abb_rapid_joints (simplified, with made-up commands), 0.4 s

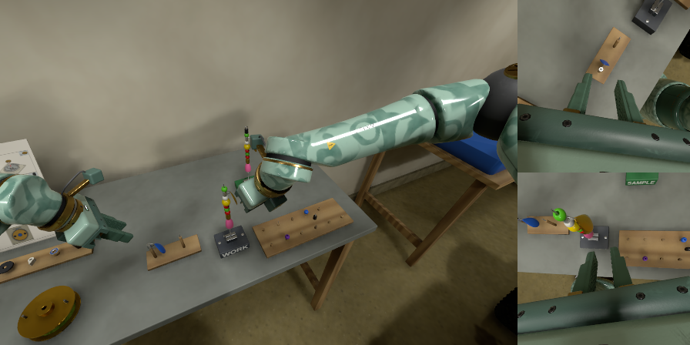R joints 105 34 -113 118 -136 69 51, 468 -86 1061, 42 19 -89, 41 -91 0, 20. L joints 51 52 -52 104 -130 85 -44, 492 221 1011, 23 -40 -89, -86 -50 0, 34. Torso joints 417. Base. Camera 123 -19 1462, 73 -17 -66, -22 -97 0
T_ROB_R: MoveAbsJ [104.6,33.6,-112.5,117.9,-135.8,69.3,51.0], v10, fine, tool0;
T_ROB_R: g_MoveTo 20.4;
T_ROB_L: MoveAbsJ [51.2,51.9,-51.6,103.7,-129.6,85.4,-43.8], v10, fine, tool0;
T_ROB_L: g_MoveTo 33.8;
Set_torso [417.3];
Set_base [0.0,0.0,0.0];

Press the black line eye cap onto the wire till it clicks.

T_ROB_R: MoveAbsJ [99.5,45.7,-117.8,112.4,-131.5,53.4,34.1], v300, fine, tool0;
T_ROB_L: MoveAbsJ [50.9,51.7,-51.8,103.4,-129.7,85.1,-43.8], v10, fine, tool0;
Set_torso [420.0];
Set_base [-0.1,0.1,0.0];
